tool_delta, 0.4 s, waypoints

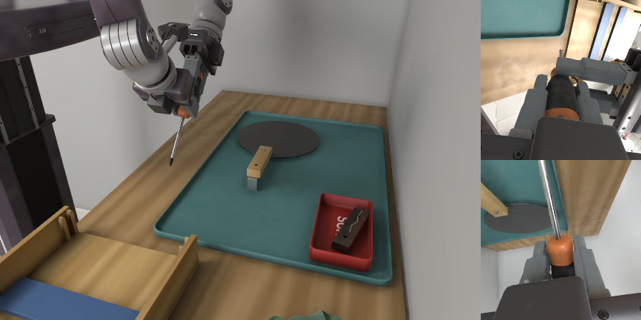R -110 268 683, 21 70 68, -96 -1 30, 28. L -102 249 706, -21 71 -67, -21 -70 -68, 30. Base. Camera 456, 0 49 87, 100 0 0

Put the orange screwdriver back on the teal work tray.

R500500499500500500490 L500500497500500500530 B500500500
